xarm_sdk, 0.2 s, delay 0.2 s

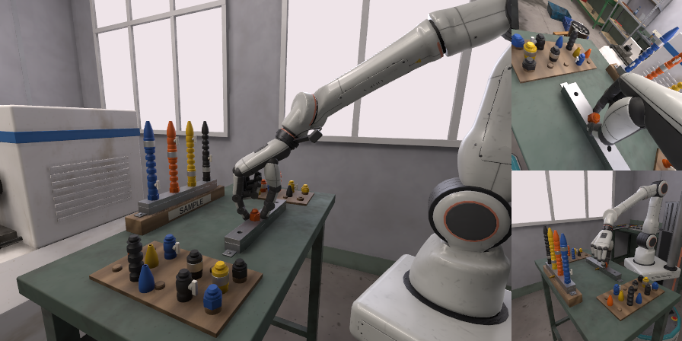R 444 204 873, 0 0 -100, 61 80 0, 11, tips 21 44 176, 22 90 177, 10 63 99, -14 58 88, -31 57 80. Base. Camera -11 609 1108, 73 -65 -20, -66 -75 1
arm.set_servo_cartesian([443.9, 203.8, 872.7, -180.0, -0.2, 142.7])
arm.set_gripper_position(67)
arm.move_thumb(21.0, 44.4, 176.1)
arm.move_index(22.3, 90.4, 177.1)
arm.move_middle(9.6, 62.5, 99.3)
arm.move_ring(-13.7, 57.8, 88.1)
arm.move_little(-30.9, 57.4, 79.8)
base.move(0.0, 0.0, 0.0)

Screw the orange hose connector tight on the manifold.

arm.set_servo_cartesian([443.9, 203.9, 872.9, -179.9, -0.1, 142.6])
arm.set_gripper_position(36)
arm.move_thumb(2.5, 49.6, 175.8)
arm.move_index(38.7, 85.3, 176.8)
arm.move_middle(9.5, 62.5, 98.5)
arm.move_ring(-13.8, 57.8, 87.3)
arm.move_little(-30.6, 57.4, 79.9)
